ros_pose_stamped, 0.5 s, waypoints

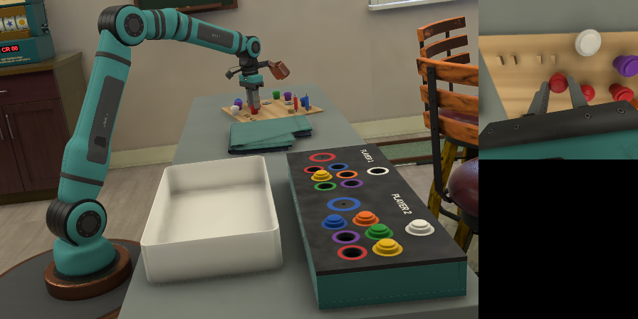R 711 490 786, 0 0 -100, -35 94 0, 34. Base. Camera 393 -1473 1238, 11 94 -32, 98 -16 -12
pose: {position: {x: 0.7115, y: 0.4903, z: 0.7859}, orientation: {x: -0.176, y: 0.984, z: -0.001, w: 0.000}}
gripper: {position: 0.0341}
base: {forward: 0.0000, left: 0.0000, turn_left: 0.000}

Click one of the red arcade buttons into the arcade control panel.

pose: {position: {x: 0.7102, y: 0.4774, z: 0.8319}, orientation: {x: -0.175, y: 0.984, z: 0.000, w: -0.004}}
gripper: {position: 0.0000}
